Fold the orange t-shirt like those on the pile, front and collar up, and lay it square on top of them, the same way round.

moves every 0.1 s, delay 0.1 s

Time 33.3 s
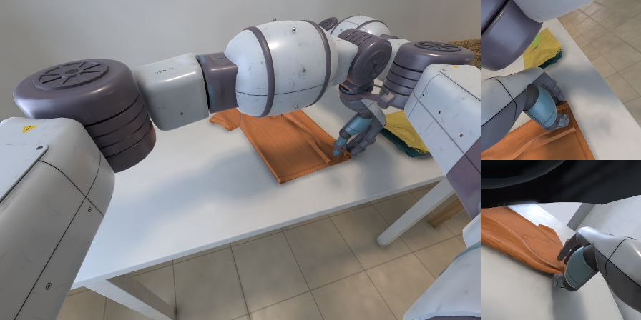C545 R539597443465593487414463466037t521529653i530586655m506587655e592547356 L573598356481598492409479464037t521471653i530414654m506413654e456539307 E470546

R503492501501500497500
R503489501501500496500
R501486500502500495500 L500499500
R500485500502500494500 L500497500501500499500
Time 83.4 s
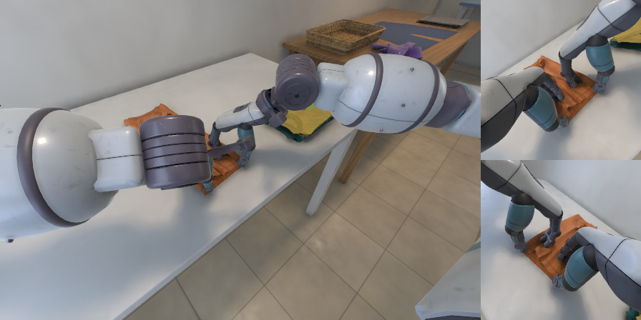C545 R494600352490599490409496541042t521527653i530589655m506590654e636557329 L478600334510599511544505410041t521472653i530411655m506411654e375543266 E470546

R499504500t500498499
Lm499500500
Lm499501501
Rt500498500 L500503501t501501501
Rt501502500i500498500m500499500
Rt501507500i500495499m500498500
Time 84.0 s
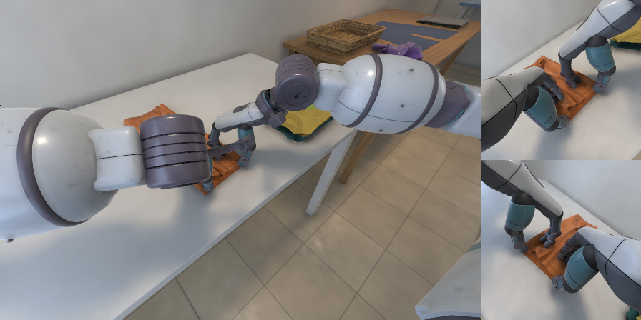C545 R494600352490599490409495541043t521526652i530589654m506589654e636558329 L478600334510599510544505410041t521473653i530411655m506411655e375543265 E470546

Rt501511499i500493499m500497500 Lt502501500
Rt501508499
Rt500503500i500498500m500497500 Lt502502500
Rt499499500
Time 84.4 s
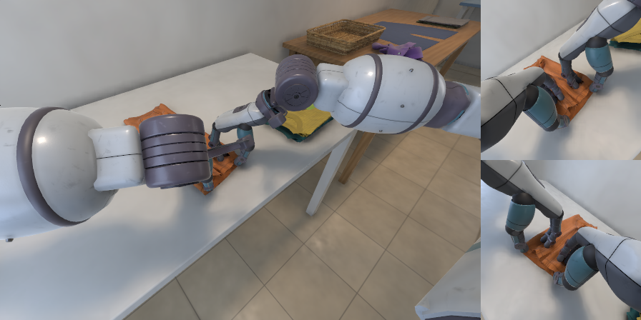C545 R494600352490599490409495541029t522535652i530583654m506586654e636558329 L478600334510599511544505410042t521473653i530411655m506411655e375543265 E470546

R501503500t499498501 Lt501500500
R501504500t499498501i500501501
Rt500497501i500502501m500500501 Lm500501500
R500504501t500495501i500503501m500501501 L500504501t500499500i500501500
Ri500503500 Lt501492499i500505499m500503499
Rt499495501 Lt501486498i499508499m500505499
Rt499496501i499500500m500500501 Lt501484497i499509498m500506499
